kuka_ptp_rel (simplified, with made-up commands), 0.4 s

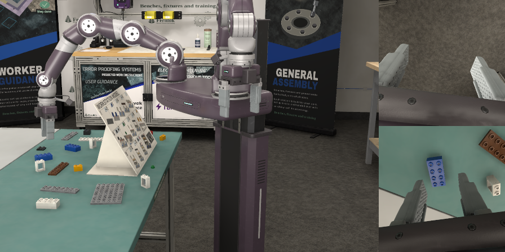R joints 33 61 7 78 4 32 -36, 478 -446 865, 5 1 -100, -1 100 1, 48. L joints 56 -4 21 120 0 43 33, 220 418 1089, 1 0 -100, -100 2 -1, 94. Torso joints 762. Base. Camera 1032 1365 1360, -55 -80 -25, -83 56 0

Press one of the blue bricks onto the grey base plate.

R: PTP_REL {A1 -0.75, A2 11.54, A3 -2.71, A4 -12.59, A5 -2.68, A6 5.79, A7 4.41}
L: PTP_REL {A1 0.13, A2 -0.04, A3 0.02, A4 0.05, A5 0.04, A6 -0.04, A7 -0.17}
